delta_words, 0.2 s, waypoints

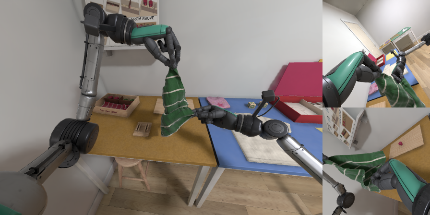R 111 256 310, -100 -1 -6, -6 21 98, 0, tips 15 42 124, 24 48 125, 5 47 126, -10 43 56, -22 42 51. L 34 83 338, 54 84 -2, -84 54 4, 0, tips 14 -40 125, 23 -46 124, 5 -49 126, -10 -43 56, -22 -42 51. Base. Head 14 26. Camera 492, -2 58 81, 100 4 0

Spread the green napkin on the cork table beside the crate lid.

R right 9 up 7 near 5 tipaway 3 ccw 1 tipright 11t503526488i495487494m500488493r500500500l500500500 L left 10 down 15 near 5 tipnear 2 ccw 9 tipleft 3t505471487i496511495m500513492r499500500l500500500 B500500500
